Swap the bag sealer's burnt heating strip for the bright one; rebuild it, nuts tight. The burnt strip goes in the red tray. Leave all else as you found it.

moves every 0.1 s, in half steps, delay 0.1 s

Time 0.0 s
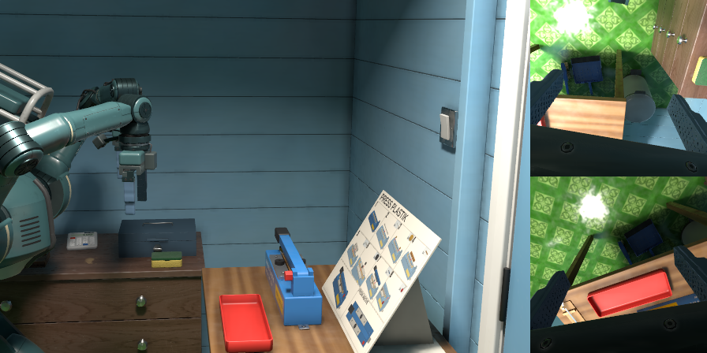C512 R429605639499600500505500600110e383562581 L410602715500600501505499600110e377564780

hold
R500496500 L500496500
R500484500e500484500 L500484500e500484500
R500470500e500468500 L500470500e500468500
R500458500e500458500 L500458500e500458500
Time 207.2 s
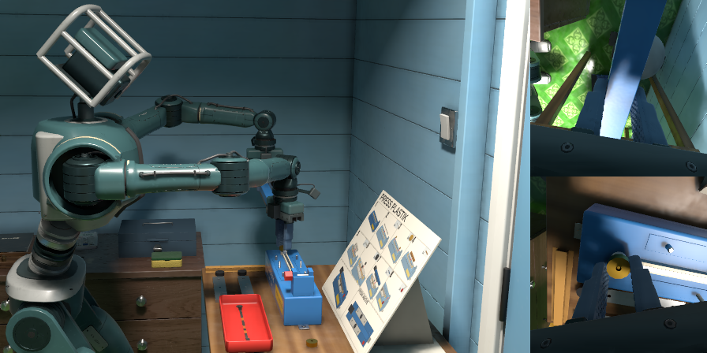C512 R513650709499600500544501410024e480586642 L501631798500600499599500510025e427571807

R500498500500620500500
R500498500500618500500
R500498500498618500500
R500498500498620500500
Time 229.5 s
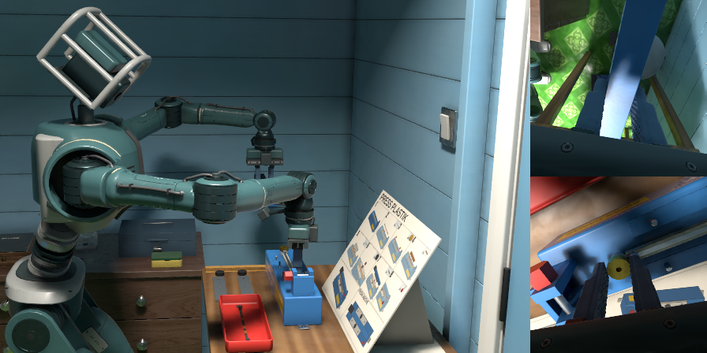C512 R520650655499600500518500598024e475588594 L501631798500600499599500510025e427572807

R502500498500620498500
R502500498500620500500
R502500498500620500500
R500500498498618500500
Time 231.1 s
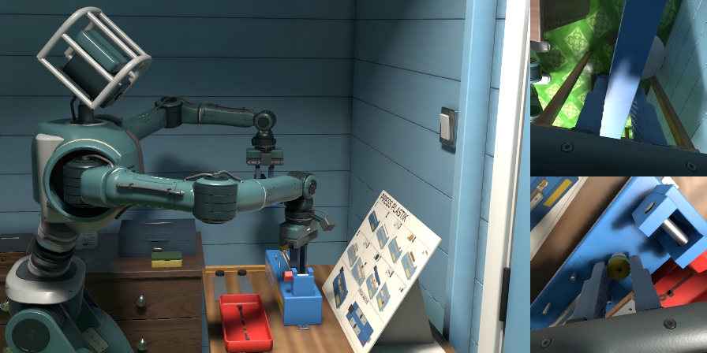C512 R520650654499600500441499419024e475588594 L501631798500600499599500510025e427572807

R498500500500618500500
R498500500500618500500
R498500500500610500500
R498500500500570500500
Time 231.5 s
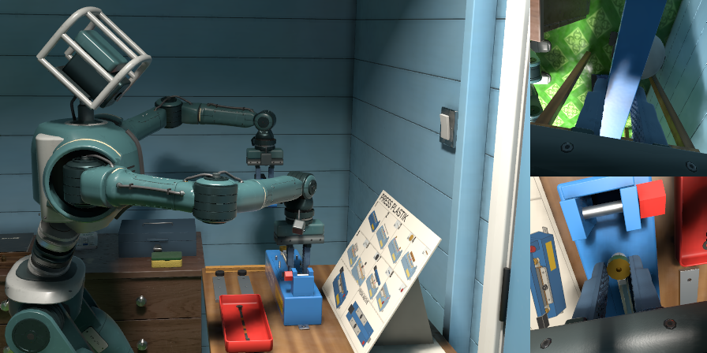C512 R520650654499600499400499494024e475588594 L501631798500600499599500510025e427572807

R500500500500526500500
hold
hold
R500500500500450500510
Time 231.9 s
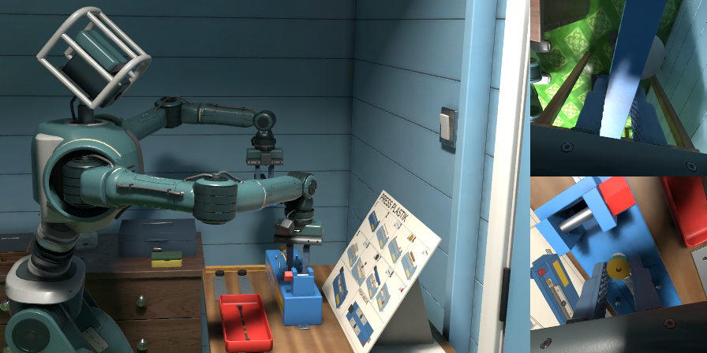C512 R520650654499600499401499515024e475588594 L501631798500600499599500510025e427572807

R500500500500400500500e500494498
R500500500500382500500
R498500500500382500500
R498500500500380502500
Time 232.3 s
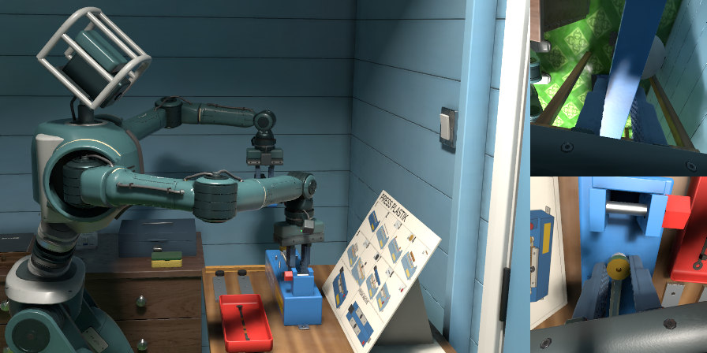C512 R520650654499600499415499448025e475588594 L501631798500600499599500510025e427572807

R500500500500380502500
R500500500500380500500
R500500500500380500500
R500498500500380500500
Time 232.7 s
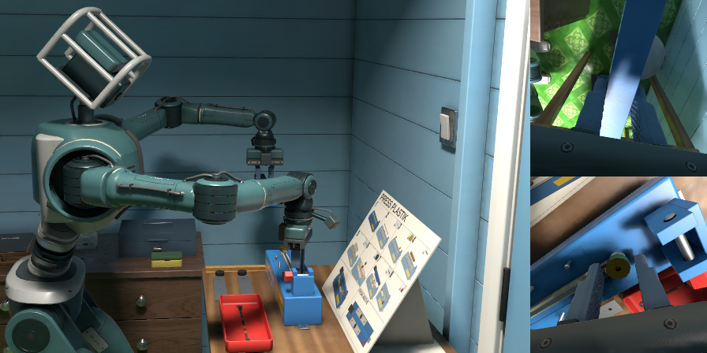C512 R520650654499600499487499401034e475588594 L501631798500600499599500510025e427572807

R500498500500382500500e502494502
R500500498500382500500
R500500500500380500500
R500500500500382502500
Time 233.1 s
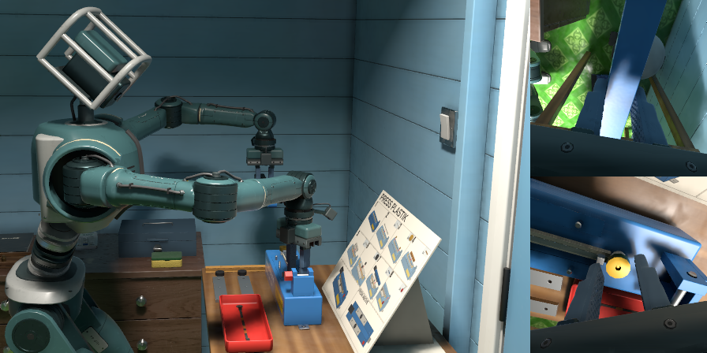C512 R520650654499600499570500428034e475588594 L501631798500600499599500510025e427572807

R500500500500382502500
R500500500500382500500
R500500500500380500500
R500500500500382500500
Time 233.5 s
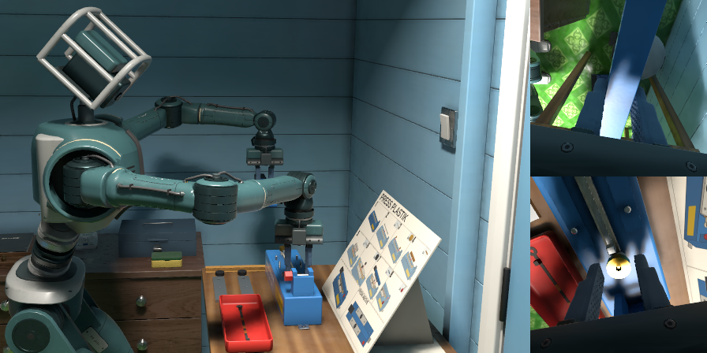C512 R520650654499600499600501509034e475588594 L501631798500600499599500510025e427572807

R500500500500380500500e502492500
R500500498500382502500
R500498500500380502500
R500500500500380500500
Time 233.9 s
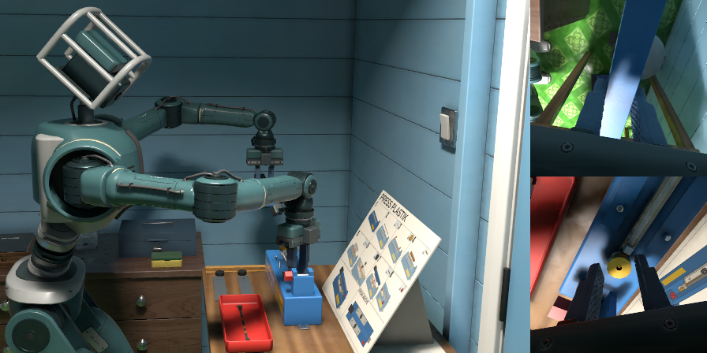C512 R520650654499600499555501583034e475588594 L501631798500600499599500510025e427572807

R500500500500382500500
R500500500500382500500
R500500500500398500466
R498500498500480500500
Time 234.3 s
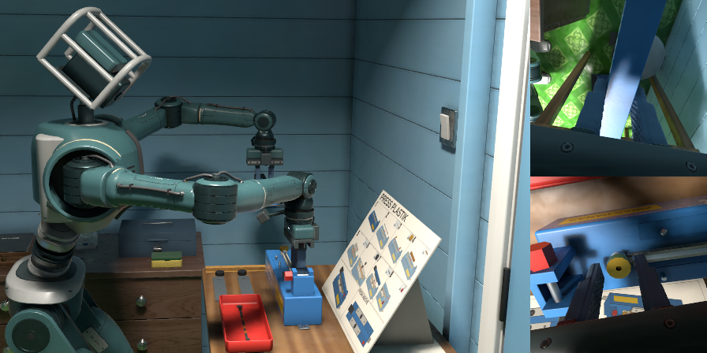C512 R520650654499600500481500598034e475588594 L501631798500600499599500510025e427572807

R498500498500568500500
R500500500500610500500
R500500500500620500500e502492502
R500500498500620500500
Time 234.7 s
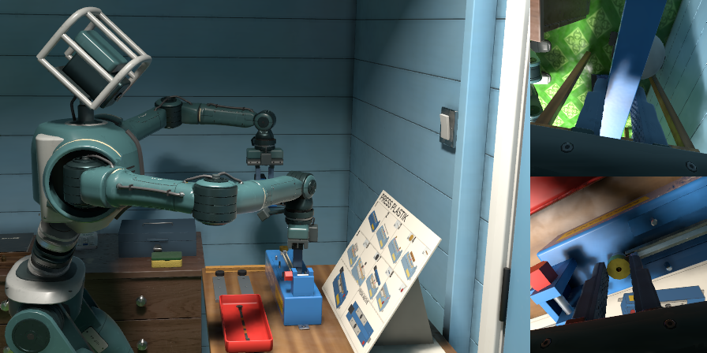C512 R520650655499600500519500598023e475589594 L501631798500600499599500510025e427572807

R500500498500618500500
R500500498500620500500
R500500498500620500500
R500500498500618500500
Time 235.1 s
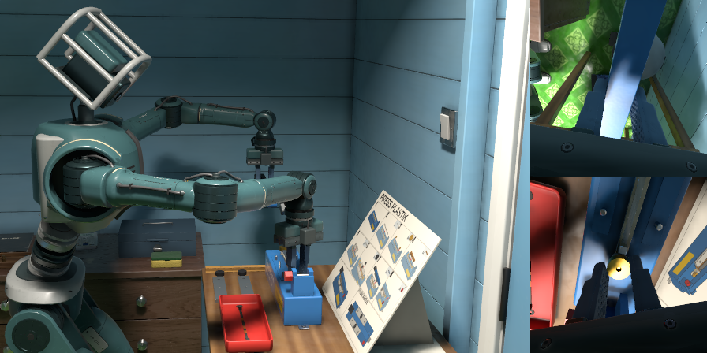C512 R520650655499600500588501547023e475588594 L501631798500600499599500510025e427572807

R500500498498620500500
R500500498498618500500
R500500498500620500500
R500500498500620498500e500494498
